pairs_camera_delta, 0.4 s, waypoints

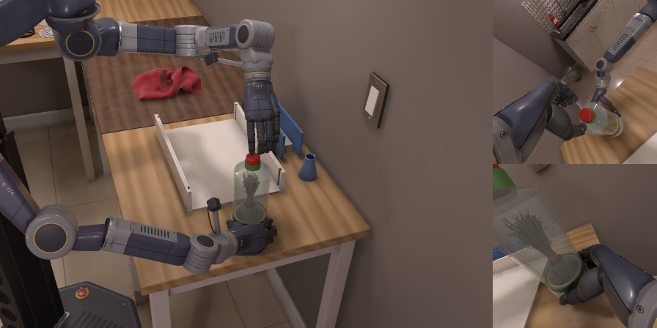R 6 153 1285, -4 -13 99, 100 2 4, 88, tips 15 -2 125, 21 102 125, 4 100 126, -12 96 123, -27 96 107. L 15 -52 1151, -1 80 60, -11 -59 80, 50, tips 15 -14 124, 21 -79 125, 4 -79 125, -12 -80 122, -27 -82 110. Base. Camera 939, 4 -79 -61

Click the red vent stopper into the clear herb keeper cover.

R: position x=+0 y=+3 z=-4 rotation rx=+0.0 ry=+0.0 rz=-0.1 grip=-13 thumb thumb_x=+0 thumb_y=+0 thumb_z=+0 index index_x=+0 index_y=+0 index_z=+0 middle middle_x=+0 middle_y=+0 middle_z=+0 ring ring_x=+0 ring_y=+1 ring_z=+0 little little_x=-1 little_y=+1 little_z=+0 | L: position x=-23 y=-11 z=+2 grip=+1 thumb thumb_x=+0 thumb_y=+0 thumb_z=+0 index index_x=+1 index_y=+0 index_z=+0 middle middle_x=+0 middle_y=+0 middle_z=+0 ring ring_x=+0 ring_y=+0 ring_z=+0 little little_x=+0 little_y=+0 little_z=+0 | base forward=+0 left=+0 turn_left=+0.0
